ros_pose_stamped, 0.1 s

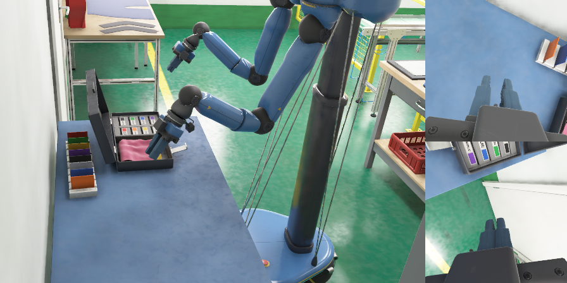R 518 -341 230, 58 0 -82, 82 0 58, 4. L 624 418 241, 53 22 -82, 39 -92 0, 19. Base. Camera 678 1815 1102, -15 -85 -50, -99 13 8
right_pose: {position: {x: 0.5184, y: -0.3414, z: 0.2303}, orientation: {x: 0.674, y: 0.675, z: 0.215, w: 0.212}}
right_gripper: {position: 0.0044}
left_pose: {position: {x: 0.6235, y: 0.4180, z: 0.2410}, orientation: {x: -0.934, y: -0.190, z: -0.297, w: 0.060}}
left_gripper: {position: 0.0191}
base: {forward: 0.0000, left: 0.0000, turn_left: 0.000}

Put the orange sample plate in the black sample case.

right_pose: {position: {x: 0.5220, y: -0.3404, z: 0.2287}, orientation: {x: 0.675, y: 0.675, z: 0.214, w: 0.211}}
right_gripper: {position: 0.0072}
left_pose: {position: {x: 0.6273, y: 0.4191, z: 0.2380}, orientation: {x: -0.935, y: -0.190, z: -0.295, w: 0.060}}
base: {forward: 0.0268, left: 0.0191, turn_left: -0.096}
